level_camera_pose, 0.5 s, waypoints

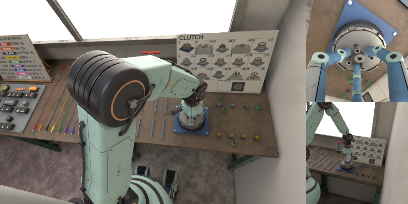R 51 732 314, 1 100 2, 15 -2 99, 35, tips 0 -22 146, 24 14 147, -23 13 147. Base. Camera 810, -16 87 47, 98 18 0
R513683328501600502515498599035t500500500i500500500m500500500 B500500500

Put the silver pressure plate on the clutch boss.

R514673329502600502514498599022t500503500i494496499m507496498
